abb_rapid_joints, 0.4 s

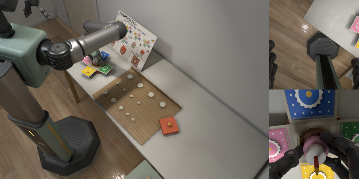R joints 85 35 -111 106 -69 -11 -94, 460 -168 69, 1 -1 -100, -27 -96 1, 37, tips 0 -25 144, 23 18 146, 0 30 146, -23 18 145. L joints 131 39 -108 117 -84 32 -105, 448 184 396, 0 0 -100, 0 -100 0, 126, tips 0 76 145, 23 -74 147, 0 -74 147, -23 -74 147. Torso joints 807. Base. Camera -494 -779 1252, 55 17 -82, 31 -95 1
T_ROB_R: MoveAbsJ [85.3,35.0,-110.6,106.4,-69.1,-10.9,-94.1], vmax, fine, tool0;
T_ROB_R: g_MoveTo 37.3;
T_ROB_R: Set_thumb [0.0,-25.5,144.3];
T_ROB_R: Set_index [23.0,18.4,145.5];
T_ROB_R: Set_middle [0.0,29.6,145.6];
T_ROB_R: Set_ring [-23.0,17.7,144.7];
T_ROB_L: MoveAbsJ [131.1,39.0,-107.7,117.5,-84.0,32.0,-104.8], vmax, fine, tool0;
T_ROB_L: g_MoveTo 126.1;
T_ROB_L: Set_thumb [0.0,75.7,144.9];
T_ROB_L: Set_index [23.0,-74.1,146.5];
T_ROB_L: Set_middle [0.0,-74.1,146.5];
T_ROB_L: Set_ring [-23.0,-74.1,146.5];
Set_torso [806.8];
Set_base [0.0,0.0,0.0];

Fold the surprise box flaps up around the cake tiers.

T_ROB_R: MoveAbsJ [84.3,35.3,-111.0,105.8,-67.7,-11.2,-95.2], vmax, fine, tool0;
T_ROB_R: g_MoveTo 22.6;
T_ROB_R: Set_thumb [0.0,-12.7,140.4];
T_ROB_R: Set_index [23.0,14.0,144.2];
T_ROB_R: Set_middle [0.0,16.2,144.1];
T_ROB_R: Set_ring [-23.0,16.0,144.4];
T_ROB_L: MoveAbsJ [131.1,38.9,-107.7,117.2,-84.1,32.1,-105.0], vmax, fine, tool0;
Set_torso [806.0];
Set_base [0.0,0.1,0.0];
